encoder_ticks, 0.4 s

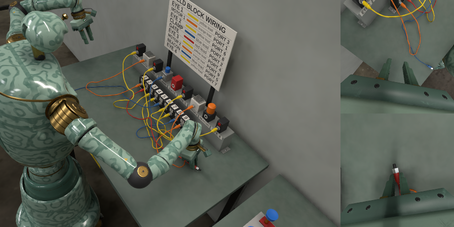R joints 49 63 -39 90 92 -113 123, 501 -502 864, 9 -23 -97, -94 -35 0, 13. L joints 98 79 -68 121 141 -108 16, 416 311 1072, 16 -30 -94, -89 -45 -1, 32. Torso joints 287. Base. Camera -129 -950 1937, 49 50 -71, 79 -60 12
2611,2759,1601,3067,3095,759,3443,13,3167,2944,1273,3426,3657,822,2229,32,287,0,0,2048

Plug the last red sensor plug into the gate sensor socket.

2656,2854,1609,3187,3244,661,3481,0,3167,2944,1273,3426,3657,821,2230,32,287,0,0,2048
